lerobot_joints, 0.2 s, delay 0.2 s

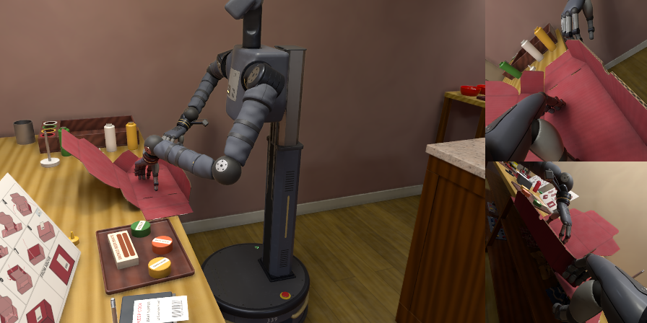R joints -18 77 -35 127 -22 -9 68, 335 -218 815, 25 23 -94, 69 64 34, 47, tips 15 16 125, 21 78 125, 4 78 125, -13 79 122, -27 80 109. L joints 32 27 -53 98 58 -62 -29, 453 15 795, 2 -2 -100, -22 97 -3, 96, tips 15 11 122, 21 -106 124, 4 -106 125, -13 -107 122, -28 -103 103. Torso joints 715. Base. Camera 554 1522 1480, -28 -89 -37, -96 29 2
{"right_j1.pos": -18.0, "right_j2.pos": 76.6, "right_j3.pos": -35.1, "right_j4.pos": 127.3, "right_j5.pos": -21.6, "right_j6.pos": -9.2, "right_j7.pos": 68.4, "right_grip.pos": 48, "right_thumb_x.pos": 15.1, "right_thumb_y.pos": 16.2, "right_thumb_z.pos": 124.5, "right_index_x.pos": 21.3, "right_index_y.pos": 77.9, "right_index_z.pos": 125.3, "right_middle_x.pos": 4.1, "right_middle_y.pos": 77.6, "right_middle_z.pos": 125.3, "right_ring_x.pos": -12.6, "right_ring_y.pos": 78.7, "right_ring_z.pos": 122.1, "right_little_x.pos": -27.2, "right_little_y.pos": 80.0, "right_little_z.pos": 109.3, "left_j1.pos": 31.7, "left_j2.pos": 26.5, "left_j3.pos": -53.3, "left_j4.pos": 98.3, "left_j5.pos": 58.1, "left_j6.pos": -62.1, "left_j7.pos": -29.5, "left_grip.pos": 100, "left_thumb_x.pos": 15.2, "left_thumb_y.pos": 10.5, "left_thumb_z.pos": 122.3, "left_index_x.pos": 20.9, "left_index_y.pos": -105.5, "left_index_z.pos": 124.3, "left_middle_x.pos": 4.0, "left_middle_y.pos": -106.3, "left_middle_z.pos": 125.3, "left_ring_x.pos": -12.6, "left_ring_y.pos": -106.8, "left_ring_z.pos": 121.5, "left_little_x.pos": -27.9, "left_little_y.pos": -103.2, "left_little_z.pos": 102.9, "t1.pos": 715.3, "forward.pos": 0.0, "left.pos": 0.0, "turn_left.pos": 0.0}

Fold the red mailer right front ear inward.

{"right_j1.pos": 18.1, "right_j2.pos": 79.7, "right_j3.pos": -67.4, "right_j4.pos": 126.3, "right_j5.pos": 3.6, "right_j6.pos": -9.2, "right_j7.pos": 49.0, "right_grip.pos": 48, "right_thumb_x.pos": 15.1, "right_thumb_y.pos": 16.3, "right_thumb_z.pos": 124.2, "right_index_x.pos": 21.3, "right_index_y.pos": 77.9, "right_index_z.pos": 125.3, "right_middle_x.pos": 4.0, "right_middle_y.pos": 78.0, "right_middle_z.pos": 125.4, "right_ring_x.pos": -12.6, "right_ring_y.pos": 77.8, "right_ring_z.pos": 121.1, "right_little_x.pos": -27.1, "right_little_y.pos": 80.2, "right_little_z.pos": 109.3, "left_j1.pos": 31.6, "left_j2.pos": 26.2, "left_j3.pos": -54.0, "left_j4.pos": 96.5, "left_j5.pos": 58.2, "left_j6.pos": -62.5, "left_j7.pos": -30.3, "left_grip.pos": 90, "left_thumb_x.pos": 13.2, "left_thumb_y.pos": 7.3, "left_thumb_z.pos": 122.5, "left_index_x.pos": 21.3, "left_index_y.pos": -105.0, "left_index_z.pos": 124.5, "left_middle_x.pos": 4.8, "left_middle_y.pos": -97.2, "left_middle_z.pos": 127.7, "left_ring_x.pos": -12.5, "left_ring_y.pos": -106.7, "left_ring_z.pos": 121.4, "left_little_x.pos": -28.1, "left_little_y.pos": -104.2, "left_little_z.pos": 102.8, "t1.pos": 714.5, "forward.pos": 0.0, "left.pos": 0.0, "turn_left.pos": 0.0}
